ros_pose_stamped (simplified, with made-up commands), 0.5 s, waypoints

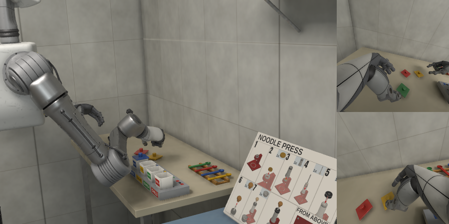R 599 122 90, 16 72 -67, 97 -25 -4, 29, tips 13 20 134, 16 82 135, 7 47 80, -11 44 71. L 406 366 160, 28 -65 -70, -92 -40 0, 63, tips 12 -11 134, 24 -91 136, 7 -90 135, -11 -91 131. Base. Camera -57 -1558 612, 39 89 -21, 91 -41 -6
right_pose: {position: {x: 0.5992, y: 0.1216, z: 0.0902}, orientation: {x: -0.728, y: -0.554, z: -0.309, w: 0.261}}
right_gripper: {position: 0.0287}
right_thumb: {thumb_x: 0.0135, thumb_y: 0.0195, thumb_z: 0.1343}
right_index: {index_x: 0.0161, index_y: 0.0818, index_z: 0.1353}
right_middle: {middle_x: 0.0070, middle_y: 0.0472, middle_z: 0.0803}
right_ring: {ring_x: -0.0107, ring_y: 0.0436, ring_z: 0.0712}
left_pose: {position: {x: 0.4061, y: 0.3657, z: 0.1602}, orientation: {x: 0.771, y: -0.506, z: 0.323, w: 0.211}}
left_gripper: {position: 0.0634}
left_thumb: {thumb_x: 0.0121, thumb_y: -0.0109, thumb_z: 0.1342}
left_index: {index_x: 0.0245, index_y: -0.0906, index_z: 0.1357}
left_middle: {middle_x: 0.0066, middle_y: -0.0903, middle_z: 0.1352}
left_ring: {ring_x: -0.0109, ring_y: -0.0914, ring_z: 0.1314}
base: {forward: 0.0000, left: 0.0000, turn_left: 0.000}

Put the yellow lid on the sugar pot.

right_pose: {position: {x: 0.6138, y: 0.1391, z: 0.0622}, orientation: {x: -0.708, y: -0.577, z: -0.306, w: 0.269}}
right_thumb: {thumb_x: 0.0137, thumb_y: 0.0194, thumb_z: 0.1343}
right_index: {index_x: 0.0164, index_y: 0.0817, index_z: 0.1355}
right_middle: {middle_x: 0.0070, middle_y: 0.0472, middle_z: 0.0804}
right_ring: {ring_x: -0.0106, ring_y: 0.0437, ring_z: 0.0713}
left_pose: {position: {x: 0.4064, y: 0.3655, z: 0.1603}, orientation: {x: 0.769, y: -0.509, z: 0.322, w: 0.212}}
left_gripper: {position: 0.0640}
left_thumb: {thumb_x: 0.0119, thumb_y: -0.0111, thumb_z: 0.1342}
left_index: {index_x: 0.0254, index_y: -0.0907, index_z: 0.1357}
left_middle: {middle_x: 0.0066, middle_y: -0.0901, middle_z: 0.1352}
left_ring: {ring_x: -0.0109, ring_y: -0.0912, ring_z: 0.1315}
base: {forward: -0.0001, left: 0.0005, turn_left: 0.000}
